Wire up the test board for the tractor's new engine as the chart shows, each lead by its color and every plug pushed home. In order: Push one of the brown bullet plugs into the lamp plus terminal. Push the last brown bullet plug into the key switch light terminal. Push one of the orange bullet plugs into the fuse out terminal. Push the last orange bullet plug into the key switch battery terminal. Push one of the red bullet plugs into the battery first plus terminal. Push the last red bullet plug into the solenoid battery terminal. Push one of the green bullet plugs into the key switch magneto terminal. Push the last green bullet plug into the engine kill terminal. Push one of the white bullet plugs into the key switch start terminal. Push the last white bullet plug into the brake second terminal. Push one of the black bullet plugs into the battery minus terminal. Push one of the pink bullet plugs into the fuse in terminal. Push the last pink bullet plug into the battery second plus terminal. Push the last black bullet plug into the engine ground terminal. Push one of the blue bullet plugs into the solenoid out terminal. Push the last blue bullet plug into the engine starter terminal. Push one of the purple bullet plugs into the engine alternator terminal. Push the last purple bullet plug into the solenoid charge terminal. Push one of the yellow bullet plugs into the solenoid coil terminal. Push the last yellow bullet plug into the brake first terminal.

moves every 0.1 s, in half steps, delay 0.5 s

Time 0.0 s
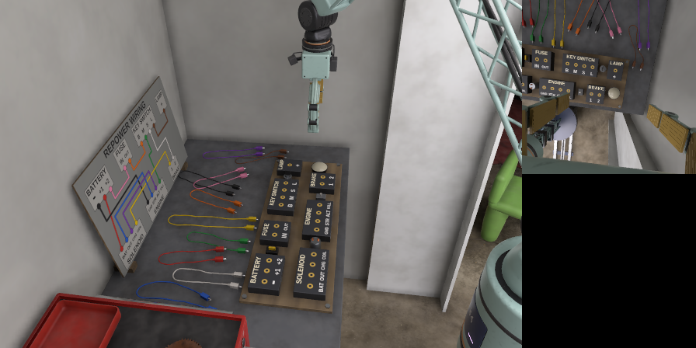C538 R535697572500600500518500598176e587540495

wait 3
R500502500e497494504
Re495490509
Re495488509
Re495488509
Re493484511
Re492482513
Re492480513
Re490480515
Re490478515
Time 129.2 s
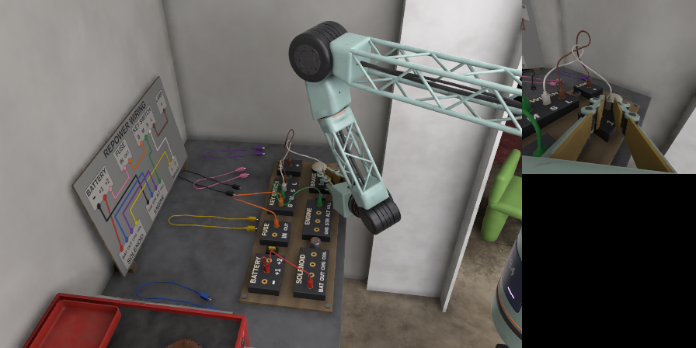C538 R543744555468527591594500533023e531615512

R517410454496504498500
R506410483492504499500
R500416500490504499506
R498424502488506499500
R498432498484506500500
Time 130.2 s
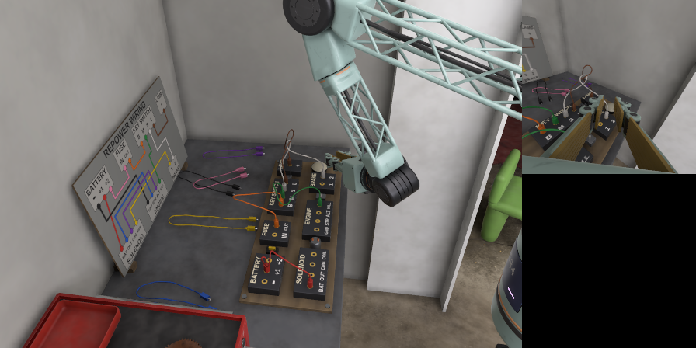C538 R548715540470539587595503531029e527581500

R474462505472502501500
R469468510470500502500
R453470514468496500500
R436474520464492500500
R412482525464486498500
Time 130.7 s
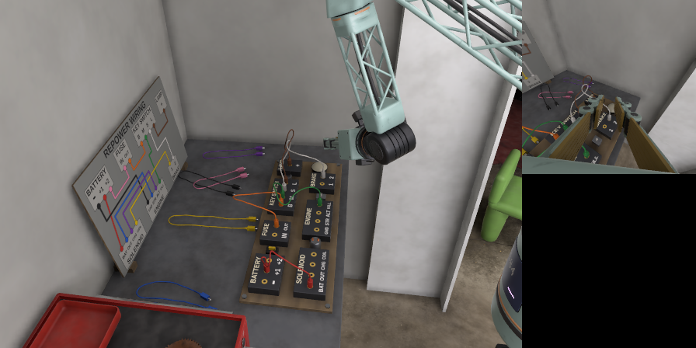C538 R546701541473554580596510525029e540545495

R395488531465482496500
R383492534469480496500
R376496537471476495500
R374500539475472493500
R374502539477472491500
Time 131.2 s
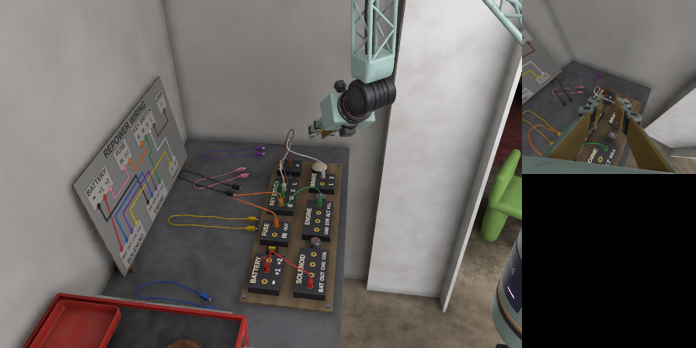C538 R533693545472573562596517524029e560515488

R380504537481472490500
R388504538485474490500
R377504531488472487500
R388524520486472486500
R406542525486472486500
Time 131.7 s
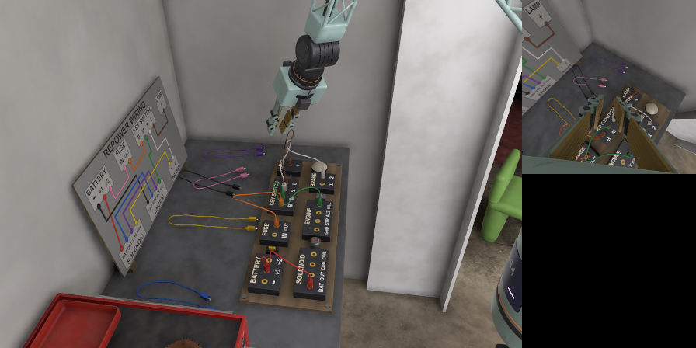C538 R500692553469589535591517538029e566511488

R424556521486472486500
R437566514488472483500
R455574511490474483500
R469580510490476485500
R474580505490478485500
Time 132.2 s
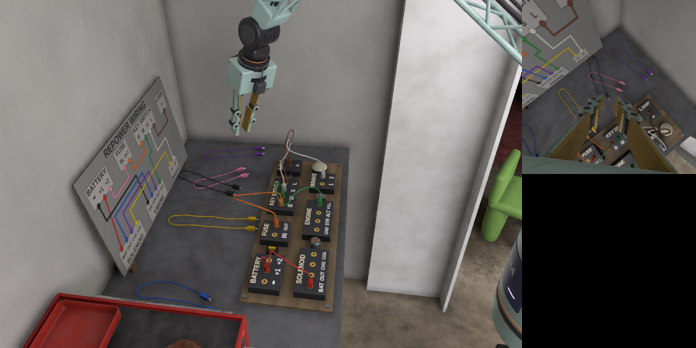C538 R472696562479597513582510557029e554527495

R480578504492480485500
R486576502492480485500
R490572499492482485500
R492572501494484487500
R494572501495484489500
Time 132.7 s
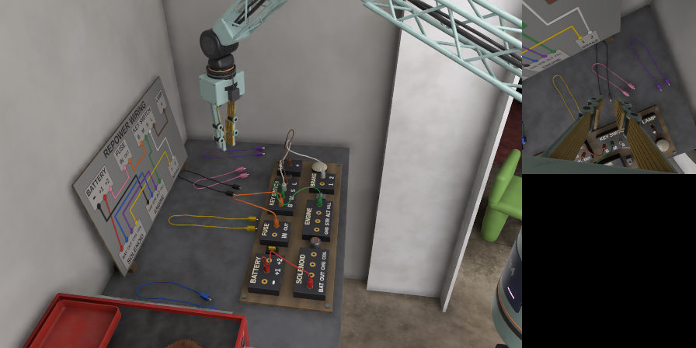C538 R460713566497600497567504574029e539560504

R498566500497486490500
R498566500497490492500
R498550498
R498528498500498500500
hold
